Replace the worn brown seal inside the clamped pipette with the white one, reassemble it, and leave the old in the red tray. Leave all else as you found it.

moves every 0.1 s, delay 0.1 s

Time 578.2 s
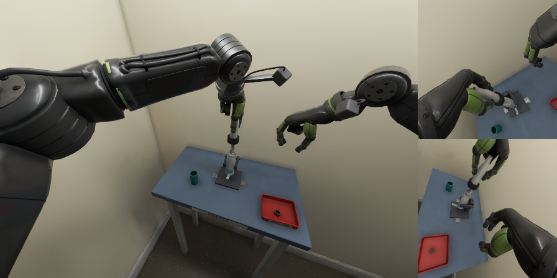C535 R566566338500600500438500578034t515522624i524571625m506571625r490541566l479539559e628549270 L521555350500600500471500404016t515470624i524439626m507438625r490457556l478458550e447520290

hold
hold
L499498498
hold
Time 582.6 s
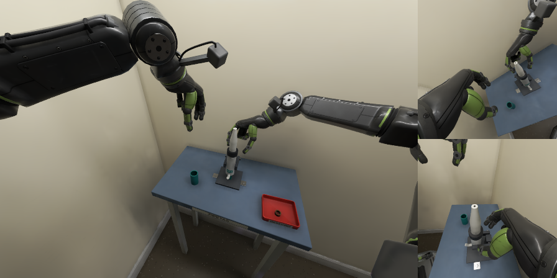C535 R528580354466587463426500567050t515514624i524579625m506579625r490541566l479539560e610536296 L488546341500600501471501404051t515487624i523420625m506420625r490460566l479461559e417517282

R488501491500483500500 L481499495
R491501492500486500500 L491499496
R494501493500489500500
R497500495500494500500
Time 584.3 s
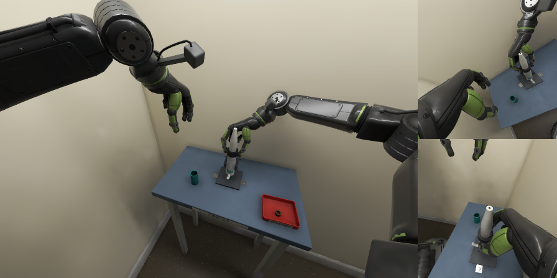C535 R523581349476586456412500547034t515522624i524571625m506571625r490541566l479539559e604537303 L481546339500600500471500404051t515487624i523420625m506420625r490460566l479461559e410519279

R501498498500516500500t502526492r500500497l501500497
R502499498500527499500t503527492i498487497m499485495r500500497
R502499498501535499500r500500497l501500498
R501498497501535500500r500500497l500500498
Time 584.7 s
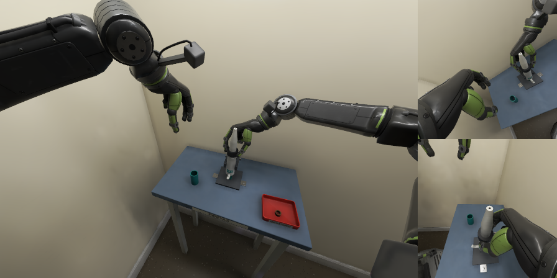C535 R524581349465587465430501572032t515523624i524570625m506571625r490540562l479539556e609535297 L481546339500600500471500404051t515487624i523420625m506420625r490460566l479461559e410519279

R501498497500529501500t502527492l500500498
R500498497500525500500r500501497l500501498
R499498497500523500500
R499498497500523500500 L499499499
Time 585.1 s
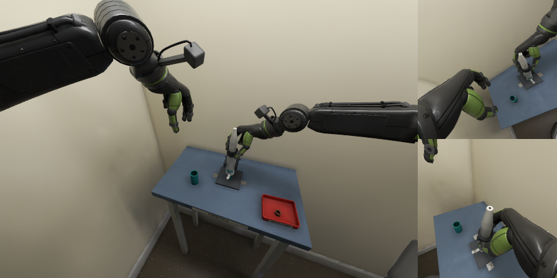C535 R523581349453587483466500594032t515523624i524570625m506570625r490541559l479540553e613526288 L481546339500600500471500404051t515487624i523420625m506420625r490460566l479461559e410519279

R500498497500522500500r500501498l500501499e482464490
R500498496500522500500e489481495
R499498497500522500500e498499502
R499498497500521500500r499501499l500501499e500508508
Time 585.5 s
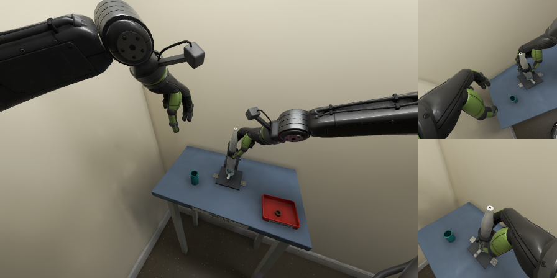C535 R524582349450587499498500600032t515524624i524570625m506571625r490542557l478541552e608513283 L481546339500600500471500404051t515487624i523420625m506420625r490460566l479461559e410519279

R499498497500522500500e498509512
R498498496500531500500e488505521
R498498496500542500500e469494529
R498497496501540501500e462492530
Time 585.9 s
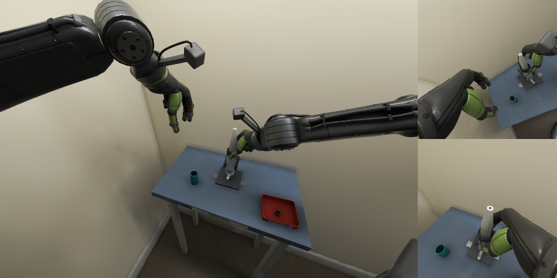C535 R523582348454587519538500592032t515523624i524570625m506571625r490543556l478542551e605516289 L481546339500600500471500404051t515487624i523420625m506420625r490460566l479461559e410519279

R498497496501530500500e469499526
R498497498500517500500e483503516
R499497498
hold
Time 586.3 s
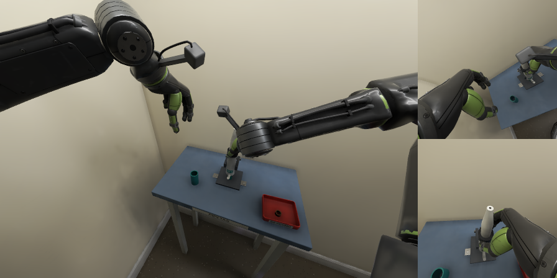C535 R524582348465587535570500571032t514524624i523570625m506571625r489543556l478542551e593515299 L482546339500600500471500404051t515487624i523420625m506420625r490460566l479461559e410518279

hold
Rt503524493i499488497m500487496
R500497499500498500500t501511498i499495499m500494499
R500496499500491500500t500499500i500501500m500501500
R501497500500482500500t500498500i500503500m500502500
